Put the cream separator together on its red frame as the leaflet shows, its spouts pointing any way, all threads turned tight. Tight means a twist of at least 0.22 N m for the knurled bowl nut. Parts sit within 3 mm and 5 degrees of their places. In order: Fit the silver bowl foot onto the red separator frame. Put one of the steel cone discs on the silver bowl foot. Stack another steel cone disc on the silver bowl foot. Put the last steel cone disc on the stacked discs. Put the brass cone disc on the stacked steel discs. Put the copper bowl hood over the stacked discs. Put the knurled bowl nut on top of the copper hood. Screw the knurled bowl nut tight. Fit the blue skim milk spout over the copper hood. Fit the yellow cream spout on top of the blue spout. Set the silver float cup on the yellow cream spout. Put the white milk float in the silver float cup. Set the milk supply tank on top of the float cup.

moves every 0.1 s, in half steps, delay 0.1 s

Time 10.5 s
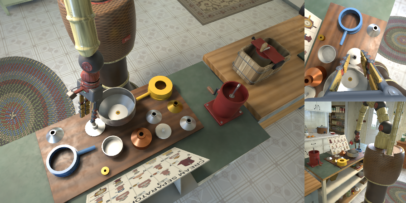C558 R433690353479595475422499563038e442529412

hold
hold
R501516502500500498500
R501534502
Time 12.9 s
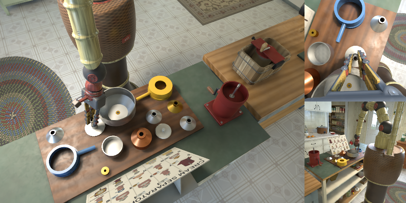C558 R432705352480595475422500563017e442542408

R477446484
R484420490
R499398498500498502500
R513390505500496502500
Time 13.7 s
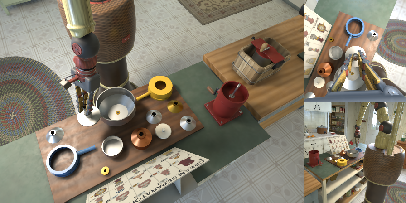C558 R437667351482595474417500556017e443511421

R580424517500478500500
R592436521500476500500
R602450522500474500500
R606460523500472498500
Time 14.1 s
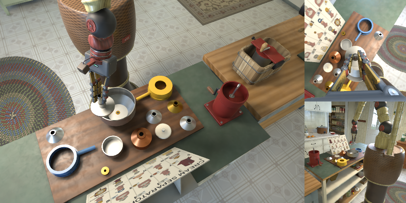C558 R460652355487595470408499539017e450502432

R608472523500470498500
R610480524500470498500
R611482524500470498500
R611482526500470498500
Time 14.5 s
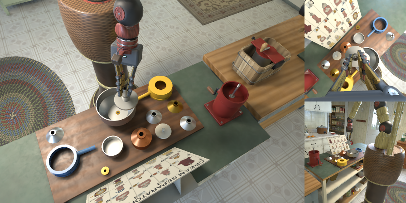C558 R483649360494595469402500518017e459500438

R611482526498470500500
R611482526498470500500
R611484526500470498500
R610484524500470498500
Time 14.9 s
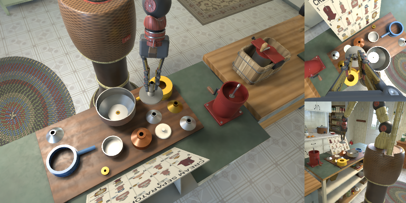C558 R504646364500595468400499498017e467500442

R610484524500470498500
R611484526500470498500
R611484524500472498500
R610486524500474498500
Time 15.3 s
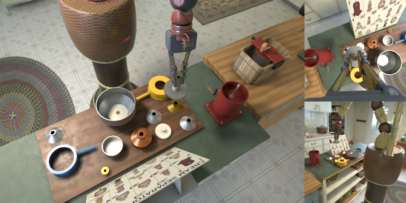C558 R531643369507595469403499475017e476502445

R610490524500476498500
R610494524500480498500
R610496522499484498500
R608500521499488498500
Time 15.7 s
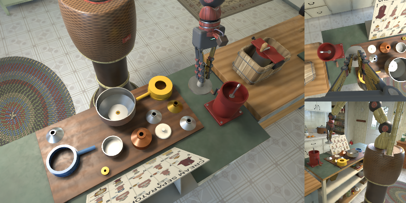C558 R553643373511595470407500463017e487507446

R606502521499492498500
R598504519500494498500
R576504516
R551502510
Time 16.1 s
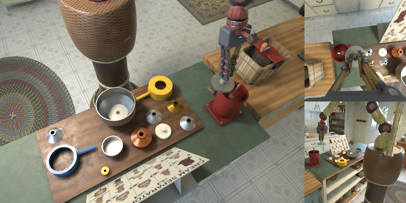C558 R575645377512595471409499459017e498515447

R521496505
R502494500
hold
hold
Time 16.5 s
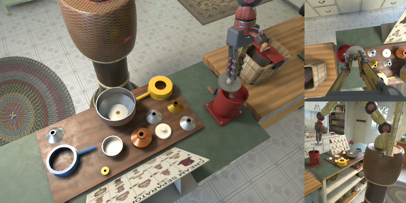C558 R578645378514595471409500459017e500516447

hold
hold
R496496499
hold
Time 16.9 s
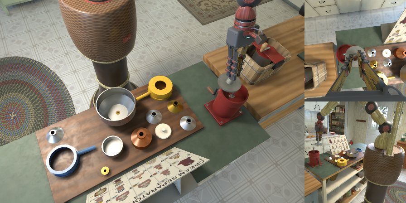C558 R578645378513595471409500459017e500516447

R494494499
hold
hold
hold
R515500506
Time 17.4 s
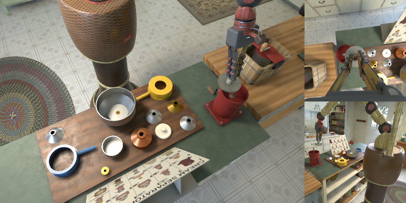C558 R578645378513595471409500459017e500516447

R535504510
R554510517
R561516520
R548520515498500500500
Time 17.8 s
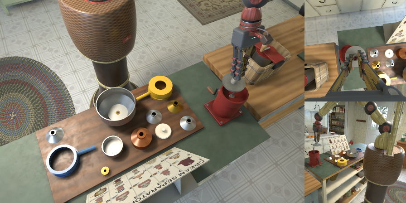C558 R587648380513595471409500459017e507523448

R528520511
R507510506
hold
R494492499
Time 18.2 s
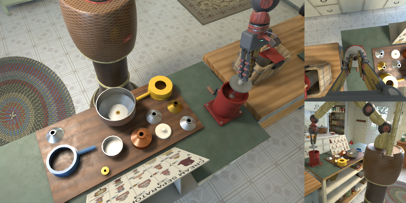C558 R593652382513595470409500459017e510526448

hold
R500498500
R500506502
R498516501
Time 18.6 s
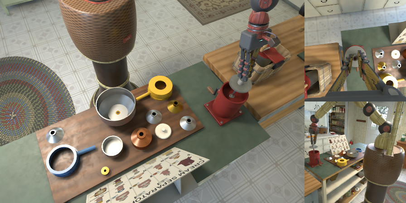C558 R593652382513595471409500459017e510526448

R496530501
R496544501
R496552501
R496552501
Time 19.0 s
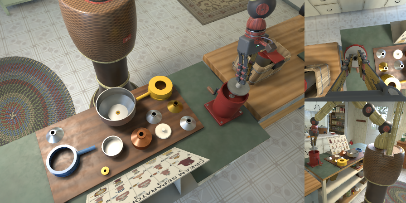C558 R593661382513595471409500459017e513532446

R496550501
R496548501
R498538501
R498524501
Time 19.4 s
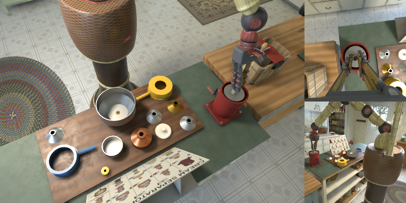C558 R593673382513595471409500459017e516538444

R498508501
hold
hold
R498500501502500500527
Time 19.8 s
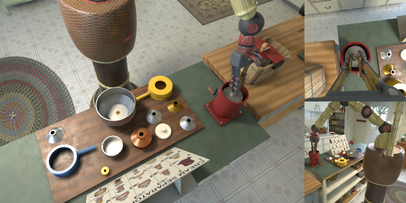C558 R593675382513595470409500459017e517539444

hold
R498500501500500500500
hold
hold
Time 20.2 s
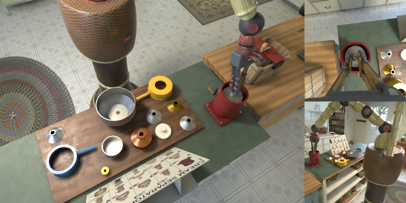C558 R593675382513595470409500459019e517540444

hold
hold
hold
hold
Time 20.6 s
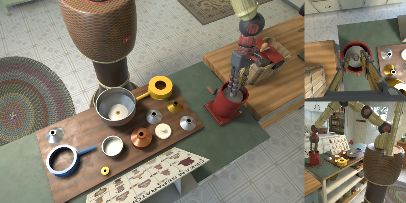C558 R594676382513595471409500459044e517540444

hold
R496496499
hold
hold
hold
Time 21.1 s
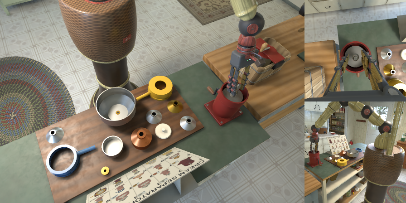C558 R593675382513595471409500459044e517540444

R496484501
R496462501
R496436499
R492416498
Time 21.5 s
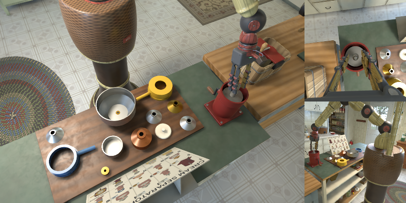C558 R593666382513595470409500459044e515535445

R479422493500502500500
R457450482498506500500
R433490472496510499500
R418524462494514499500
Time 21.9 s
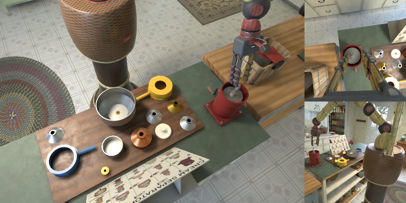C558 R585658379513594468407500463044e508526445

R413548461494514499500
R412560463494514499500
R416562466494512499500
R417566468494512499500
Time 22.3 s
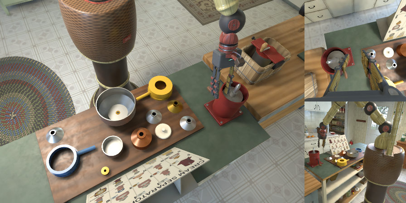C558 R567671370510592463404500472044e504528439

R419570469494512499500
R422574472494512499500
R430578473494512499500
R438582475494510499500
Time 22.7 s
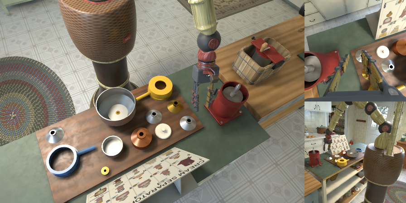C558 R551688363508591459402500481044e502538431

R455576483496506499500
R475560492498504500500
R490536498
R493514503
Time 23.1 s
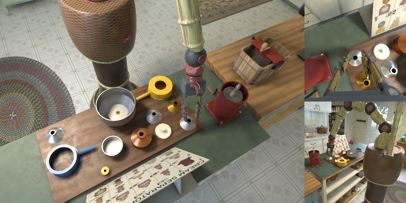C558 R544702360507590458401500484044e501549427

R497498503498500500500
hold
hold
R501514504
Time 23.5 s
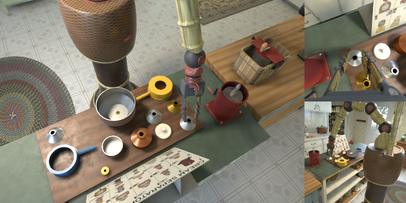C558 R544702361507590457401500484044e501549428

R503532507
R500538508
R499528504
R497514503
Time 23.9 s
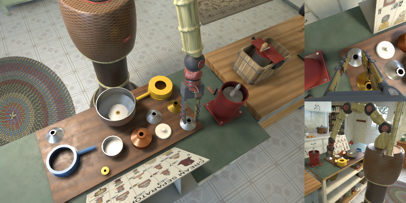C558 R545709361507590457401500484044e503556427

hold
hold
hold
R496498501
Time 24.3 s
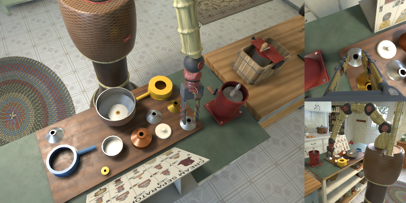C558 R545710362507590457401500484044e503556427

hold
R498498501500500500460
R498496501500500500460
R496496501500500500460
R495498503
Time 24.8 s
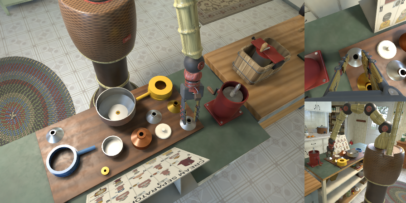C558 R545710361507590457401500484044e503556427

hold
R498496501500500500460
R498496501500500500463
hold
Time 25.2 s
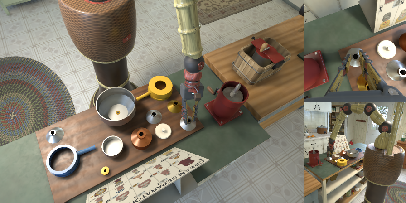C558 R545710361507590457401500484025e503556427

hold
hold
hold
hold
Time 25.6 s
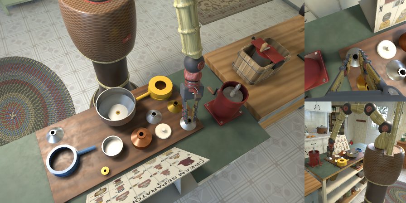C558 R545710361507590457401500484025e503556427

R498486501
R498466501
R500436500
R503410505500498500500
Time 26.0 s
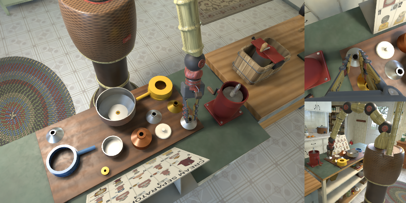C558 R545703361507590457401500484025e502550428

R509394506500496500500
R514390509500496500500
R522392511500492500500
R530394513500490500500
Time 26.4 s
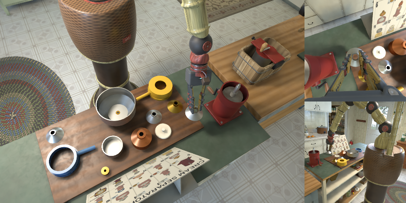C558 R549680363509590457402500480025e499532434

R537396517500488500500
R546400523500484500500
R555408527500482500500
R566418532500482500500
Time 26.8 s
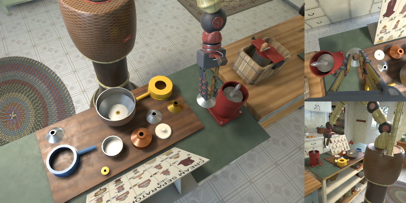C558 R561657369514590458406500467025e496518442

R579440539502484500500
R589466541502488500500
R595488543500490500500
R595504543
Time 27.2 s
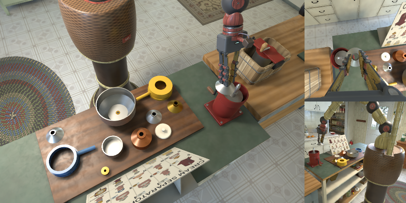C558 R579651377517590460408499460025e502518448

R578512537499496498500
R555512527
R529506517
R507498506
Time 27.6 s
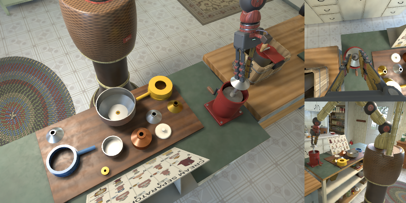C558 R593654383518590460409499458025e510524451

hold
hold
hold
R498514500
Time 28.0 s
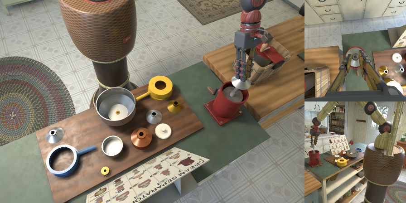C558 R593654383518590460409500458025e510524451

R496530499
R496542499
R496542499
R494536501
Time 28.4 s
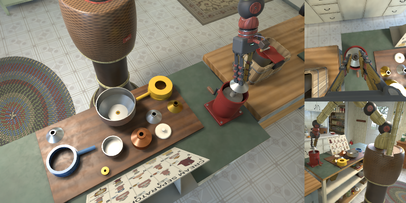C558 R593664383518590460409500458025e513529449

R494526501
R496520501
R496524501
R496534501
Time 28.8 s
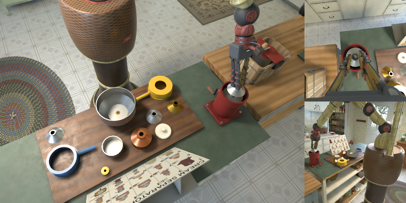C558 R593670383518590460409500458025e515533448

R496540501
R496532501
R496518501
R496506501
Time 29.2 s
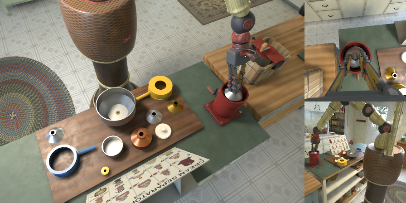C558 R593677383518590460409500458025e517538447

R496500501
hold
hold
R496500501502500500519
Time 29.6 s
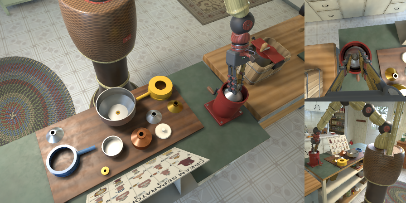C558 R593677383518590460409500458025e517538447

hold
hold
hold
hold
hold
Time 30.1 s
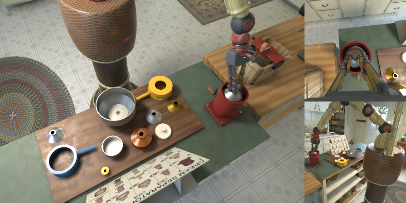C558 R593677383518590461409500458025e517538447

hold
hold
hold
hold
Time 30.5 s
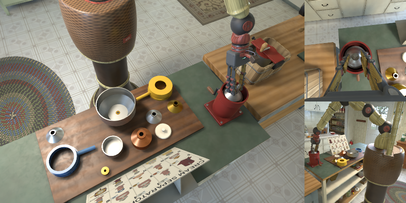C558 R593677383518590461409500458044e517538447

R496494499
hold
hold
R496496501
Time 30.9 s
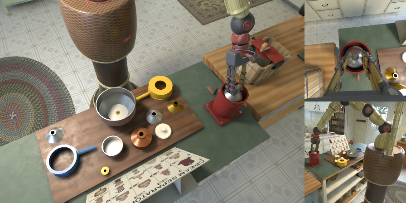C558 R593677383518590461409500458044e517538446

R496484501
R496464501
R496436499
R494410499
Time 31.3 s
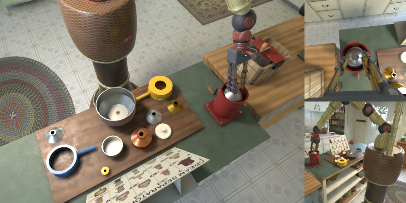C558 R593670383518590461409500458044e515534448

R478406497500504500500
R452422495500508500500
R425452489502510500500
R401480483502514500500
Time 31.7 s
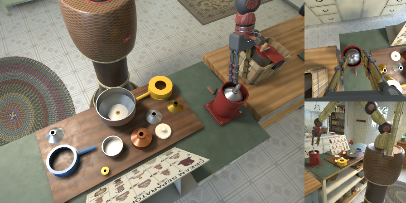C558 R584654382517590460407501462044e505521450

R389504482502516500500
R389518482501516502500
R393526485500516502500
R395532486500516502500
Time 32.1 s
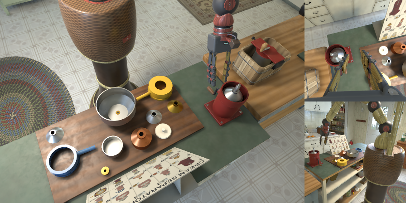C558 R560658378512591459404501474044e497516447

R395534486502516500500
R393536485502516500500
R395540486500516502500
R396544486500516502500
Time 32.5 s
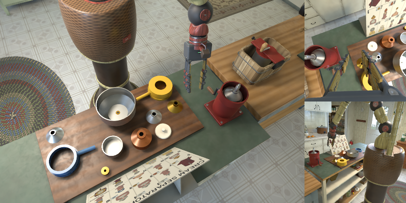C558 R535668374506591459401500487044e490517443

R400548487502514500500e482526463
R402554487502514500500
R408562489500514500500
R414568490500514502500
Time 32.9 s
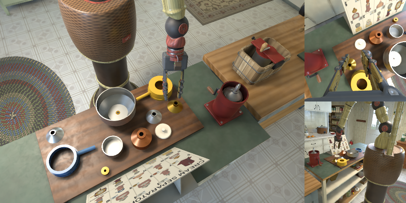C558 R517679371502591460400501496044e483523436

R424574492500512502500
R440582494500508500500
R459578499500506500500
R479562501
